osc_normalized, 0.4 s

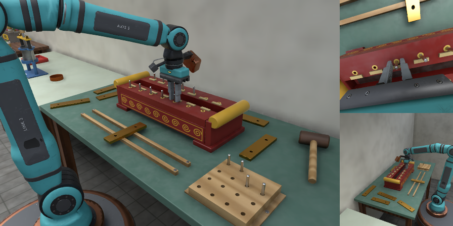R 519 -94 891, 0 0 -100, -6 100 0, 22. Camera -94 -809 1280, 57 70 -43, 76 -65 -3

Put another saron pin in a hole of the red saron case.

[-0.002, -0.004, 0.151, 0.000, 0.000, 0.000, 0.61]
